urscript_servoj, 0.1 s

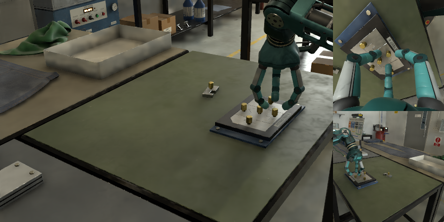R joints 3 -11 118 -35 -90 -119, 336 -70 916, -1 3 -100, -36 93 3, 37, tips 0 -28 152, 23 13 152, -23 13 152. Torso joints 811. Base. Camera 51 786 1336, 52 -73 -44, -83 -55 -5
servoj([0.0448, -0.1837, 2.0618, -0.6023, -1.5677, -2.0810])
rq_move(191)
set_thumb([0.000, -0.028, 0.152])
set_index([0.023, 0.013, 0.152])
set_middle([-0.023, 0.013, 0.152])
set_torso([0.811])
set_base([0.000, 0.000, 0.0000])

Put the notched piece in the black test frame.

servoj([0.0453, -0.1513, 2.1879, -0.6075, -1.6994, -2.1727])
rq_move(151)
set_thumb([0.000, -0.038, 0.153])
set_index([0.033, 0.019, 0.153])
set_middle([-0.033, 0.019, 0.153])
set_base([0.000, 0.000, -0.0004])
